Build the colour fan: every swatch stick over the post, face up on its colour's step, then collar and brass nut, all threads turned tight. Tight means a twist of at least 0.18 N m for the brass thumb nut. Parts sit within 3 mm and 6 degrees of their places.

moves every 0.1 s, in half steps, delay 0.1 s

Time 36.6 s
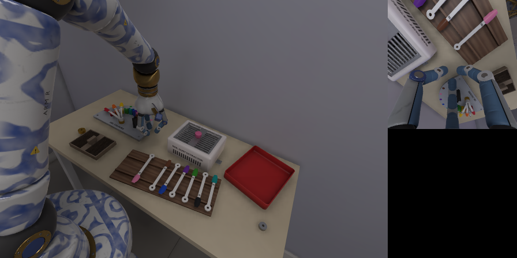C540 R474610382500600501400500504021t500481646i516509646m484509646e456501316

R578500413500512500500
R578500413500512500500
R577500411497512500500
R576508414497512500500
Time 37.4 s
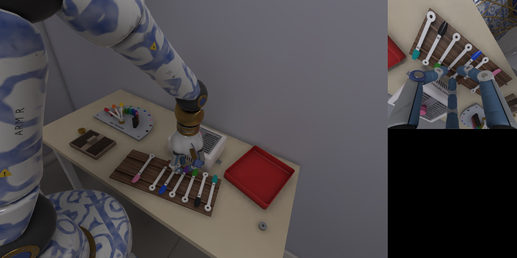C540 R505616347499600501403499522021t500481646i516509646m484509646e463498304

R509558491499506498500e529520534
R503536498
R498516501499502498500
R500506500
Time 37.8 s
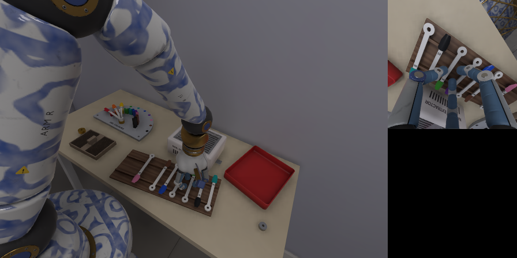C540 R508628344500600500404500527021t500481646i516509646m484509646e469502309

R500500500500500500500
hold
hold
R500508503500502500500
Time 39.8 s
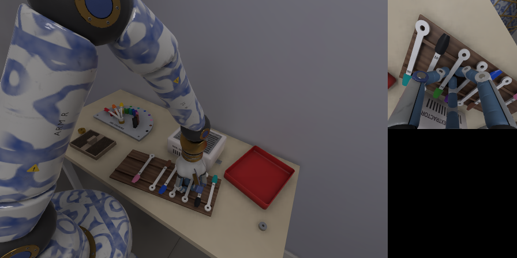C540 R508633344500600500404500528012t500485646i512507646m489508646e472504312

R495424506i497497499m503497499
R482408520500498500500
R464414540500494500500
R448434561
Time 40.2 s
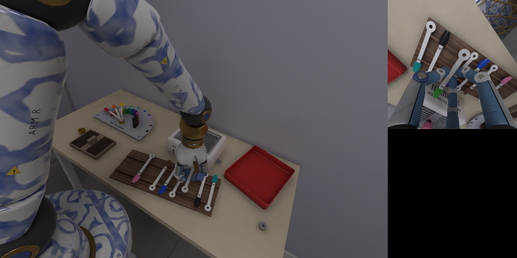C540 R507619346500600500404500528011t500485647i511507646m489507646e464499306

R435464578498494501500
R429486587498494501500
R424496590501492502500
R423498589501494502500
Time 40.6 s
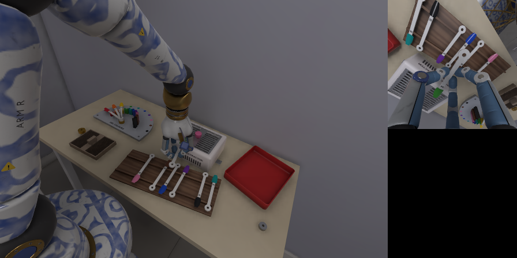C540 R494610360501600499403501523010t500485647i510507646m490507646e458498307

R425500588501494502500
R426502589501494502500
R424500590503494500500
R424500590502494499500
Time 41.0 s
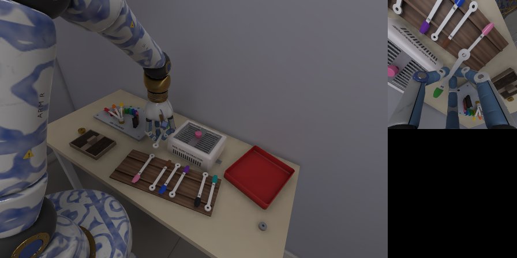C540 R478610379500600499402500519010t500485647i510507646m490507646e456501316

R425500588500494500500e480526555
R425500588501494502500e477530558
R426500589503494500500
R427500588503494500500
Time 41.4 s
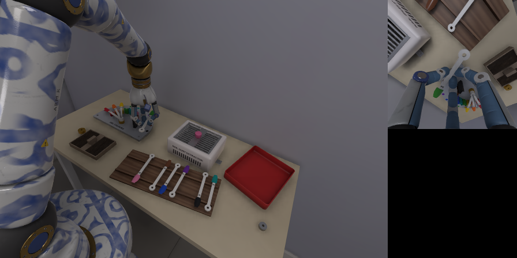C540 R462610397500600499401500515010t500485647i510507646m490507646e453506328

R425500588503494500500
R425500588501494502500
R425500588500494500500
R428500585502494499500
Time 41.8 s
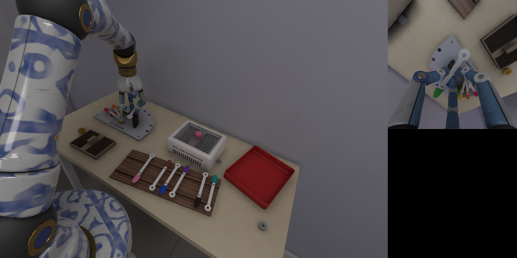C540 R447610416500600499401500510010t500485647i510507646m490507646e448516341

R430500581503494500500
R444504566503494500500
R462516547
R478518525
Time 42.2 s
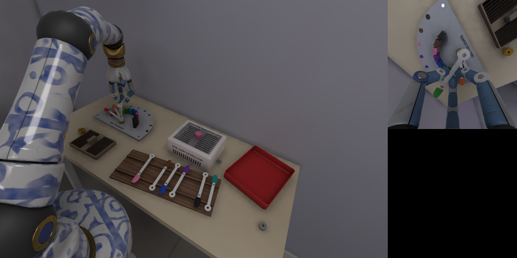C540 R433611432500600499400500506010t500485647i510507646m490507646e441530353

R491514511
R498508504
hold
R502502499
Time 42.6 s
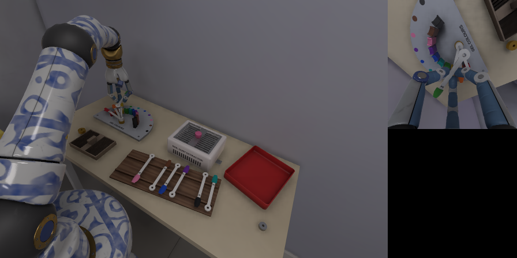C540 R430614435500600500400500506010t500485647i510507646m490507646e440535356

hold
hold
hold
R502504499503498500500
R504508499504498499500
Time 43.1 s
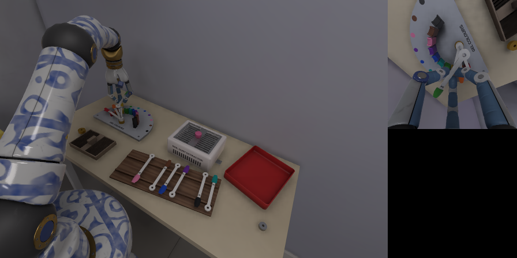C540 R430614435500600500400500506010t500485647i510507646m490507646e440534356

R504508499
R502508499
R500510500
R500510500
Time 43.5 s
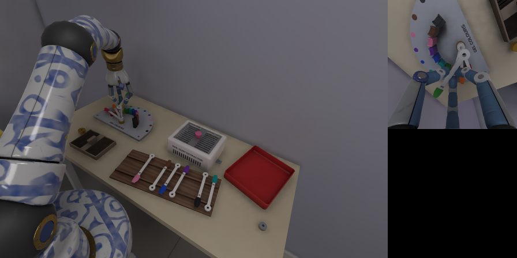C540 R430616435500600502400500505010t500485647i510507646m490507646e440533355

hold
hold
hold
R500508500
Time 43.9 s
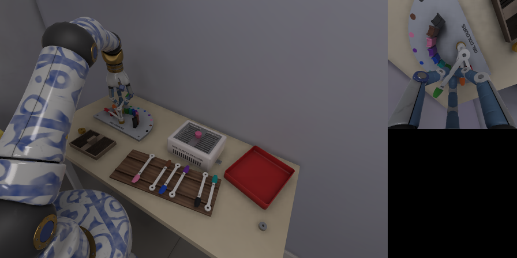C540 R430617435500600502400500505010t500485647i510507646m490507646e440534356

R500518500
R499530498
R499538498
R500536500
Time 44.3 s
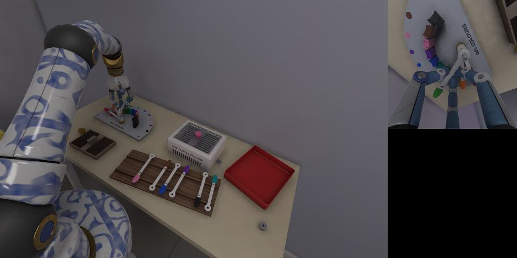C540 R430622435500600502400500505010t500485647i510507646m490507646e440535356

R500528500t500503499i499498499m501498499
R500518500t500501500i500499500m500499500
R500510500t500499500i501500500m499500500
Ri502501500m498501500
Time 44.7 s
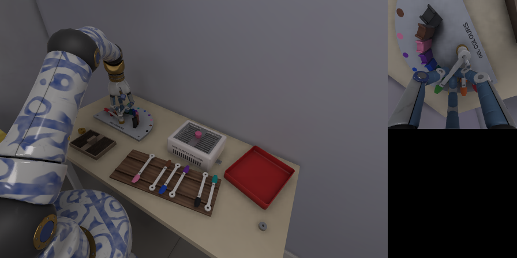C540 R430627435500600502400500505011t500485647i509507646m490507646e440537358

Rt500498499i503501500m498501500
Rt500498499i503501500m497502500
Rt500497499i504502500m496502500
Rt500498500i504502500
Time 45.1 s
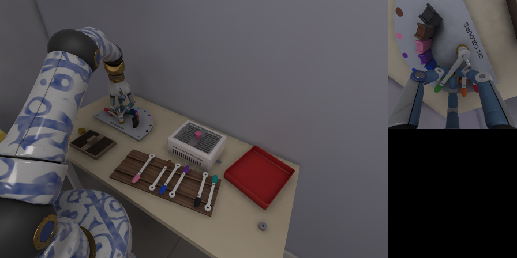C540 R430628435500600502400500505016t500482646i512508645m488509646e440537358

Rt500498500i504502500m497502500
Rt500498500i504502501m496501500
R499498498i504501501
hold
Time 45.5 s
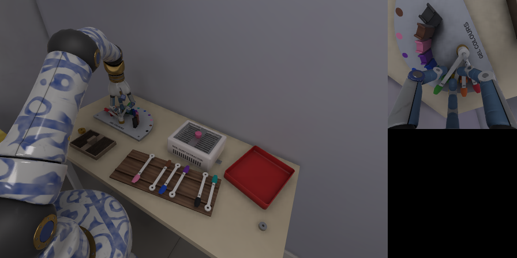C540 R430627435500600502400500505023t500480646i516510646m483510646e440537358

Ri503500501
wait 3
Ri501501501
hold
R500492500
R500478500
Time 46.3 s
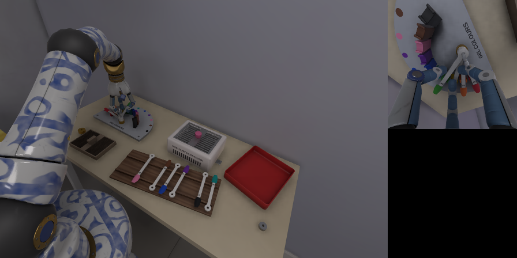C540 R430627435500600502400500505026t500479646i518510646m482511646e440537357

R503452498i499499499
R510424490t500503499i495497498m503498499
R528422470500502500500t500501501i498499500m501499501
R553444443500504500500t500501500i498499500m501499500
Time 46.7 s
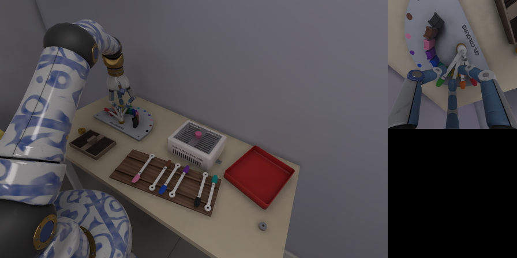C540 R431618434500600502400500505024t500480646i517510646m483510646e441533355

R573472424498506501500t500502499i497498499m503498499
R582490418498506501500t500501500i501500500m501500500e532434438
R583498417497506500500i501501501m500500501
R584500414497506500500t500499501
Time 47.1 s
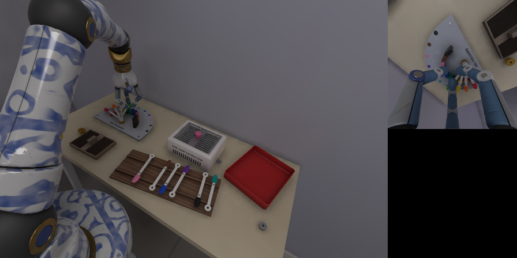C540 R444610421500600503400500508019t500482646i515508646m485509646e447518343

R584500414497506500500
R582500415497506500500
R582498415
R584498414498504501500
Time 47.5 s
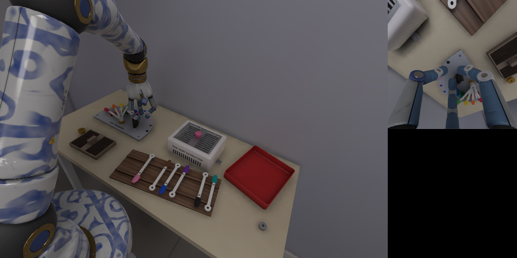C540 R461611403500600502401500513022t500481647i516510647m484509647e453509331

R582500415498506501500
R582500415497506500500
R580500416497506500500
R582500415
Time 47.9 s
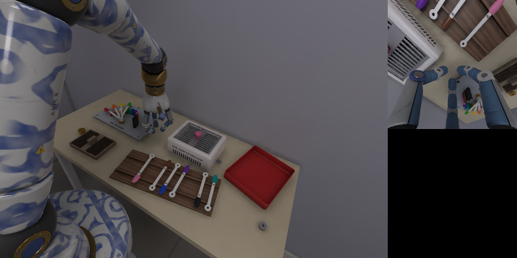C540 R479610386500600502401500516022t500481647i516510647m484509647e458503319

R582500415497506500500
R580500416497506500500
R580498416499506498500
R582498415499506498500
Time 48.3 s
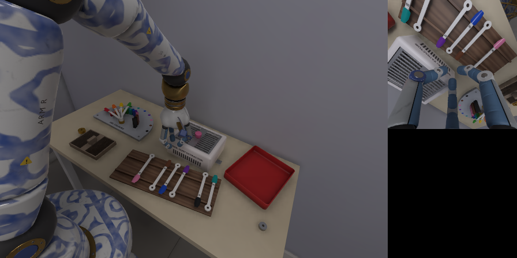C540 R496611368500600501402500520022t500481647i516510647m484509647e461500311

R582500415
R582504415498504501500
R579518417498506501500
R573540424497506500500e538514502
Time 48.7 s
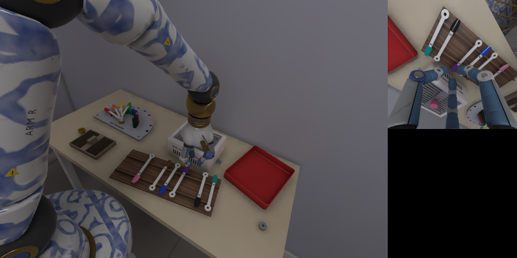C540 R513611351500600501403500523022t500481647i516510647m484509647e465499305

R557560442499506498500
R535572466
R517568483499504498500
R505550494
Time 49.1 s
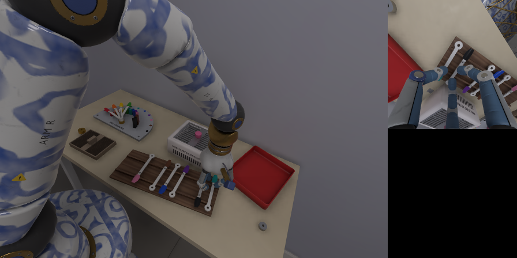C540 R525622338500600501404499527022t500481647i516510647m484509647e475503306

R502526499
R497510500
hold
hold
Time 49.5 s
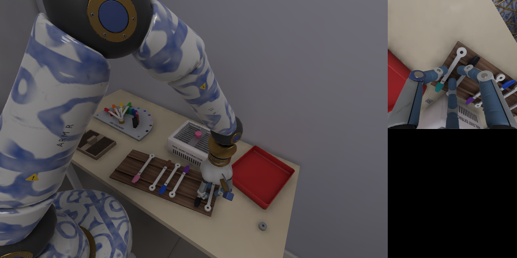C540 R525629338500600500404500528022t500481647i516510647m484509647e479506308

hold
R501506502
R501516504500498500500
R501520504
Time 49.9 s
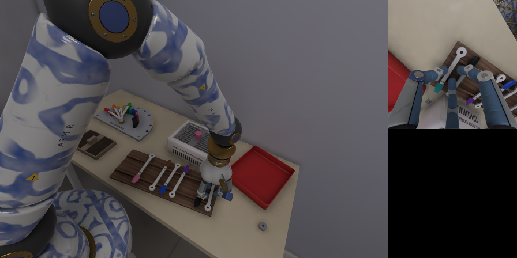C540 R525630338500600500404500528022t500481647i516510647m484509647e479506308

R501520502
R500514500
R500508500
hold
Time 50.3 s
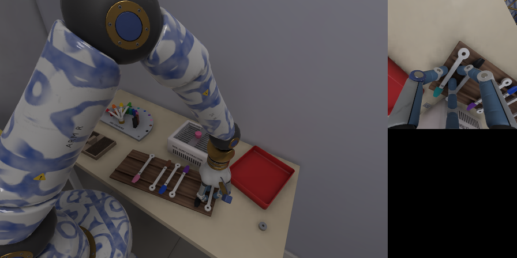C540 R526634338500600500404500528022t500481647i516510647m484509647e481508310

hold
Rt500503500i497498500m503498500
Rt500505500i495497500m505497500
Rt500505500i495497500m505497500
Rt500505500i496497500
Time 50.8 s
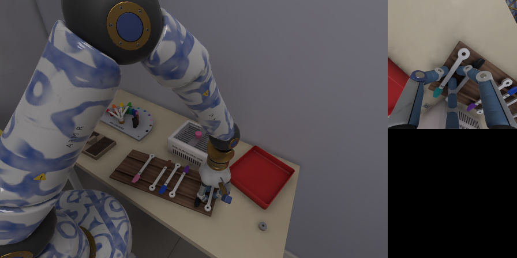C540 R525634338500600500404500528017t500484647i514508647m486508647e481508310

Rt500503498i496497497m504497497
hold
R500498500
R500486500
